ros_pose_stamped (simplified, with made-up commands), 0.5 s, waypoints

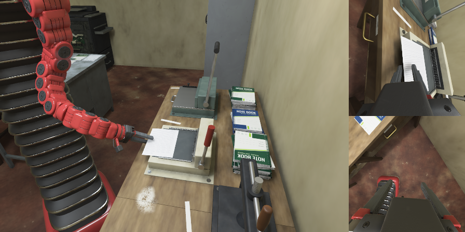R 622 -356 1169, 0 0 -100, 0 -100 0, 80. L 394 390 849, 16 82 -55, 42 45 79, 26. Camera 1107 73 1495, -70 45 -55, 55 83 -2
right_pose: {position: {x: 0.6222, y: -0.3560, z: 1.1691}, orientation: {x: -1.000, y: 0.000, z: 0.001, w: 0.001}}
right_gripper: {position: 0.0800}
left_pose: {position: {x: 0.3939, y: 0.3901, z: 0.8494}, orientation: {x: -0.230, y: -0.850, z: -0.472, w: 0.034}}
left_gripper: {position: 0.0261}

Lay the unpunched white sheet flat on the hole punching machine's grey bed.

right_pose: {position: {x: 0.6225, y: -0.3557, z: 1.1696}, orientation: {x: -1.000, y: 0.000, z: -0.001, w: 0.000}}
left_pose: {position: {x: 0.4078, y: 0.4048, z: 0.8633}, orientation: {x: -0.232, y: -0.852, z: -0.469, w: 0.033}}
